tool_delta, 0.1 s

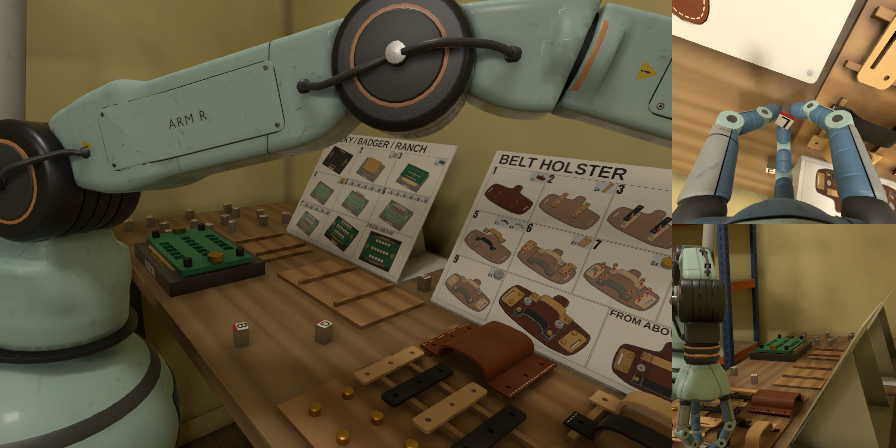R 389 279 229, 3 100 -8, -43 8 90, 17, tips 0 -14 146, 15 8 146, -16 9 146. Base. Camera 337, 1 27 96, 100 -3 0

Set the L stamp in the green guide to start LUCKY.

R510530454500500499485t500504498i492497497m508497497 B500500500
